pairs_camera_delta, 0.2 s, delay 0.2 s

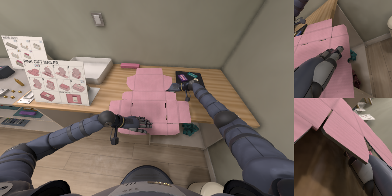R 172 -40 828, -20 30 93, -96 -25 -12, 28, tips 55 104 74, 26 140 101, 4 153 102, -18 145 98, -39 119 90. L -71 205 599, 3 65 76, -95 25 -17, 29, tips 56 -104 74, 26 -143 97, 4 -153 102, -17 -142 101, -39 -120 88. Base. Head 0 49. Camera 1374, 0 -66 -75

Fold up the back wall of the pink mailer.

R: position x=+0 y=+1 z=+0 rotation rx=+0.3 ry=+0.1 rz=+0.0 grip=-1 thumb thumb_x=+1 thumb_y=+0 thumb_z=+0 index index_x=+0 index_y=+0 index_z=-1 middle middle_x=+0 middle_y=+0 middle_z=+0 ring ring_x=+0 ring_y=-1 ring_z=+1 little little_x=-1 little_y=+4 little_z=-5 | L: position x=+26 y=-32 z=+14 rotation rx=+2.4 ry=-4.6 rz=-11.4 middle middle_x=+0 middle_y=+0 middle_z=+0 ring ring_x=-1 ring_y=-3 ring_z=-4 little little_x=-1 little_y=-2 little_z=-3 | base forward=+0 left=+0 turn_left=+0.0
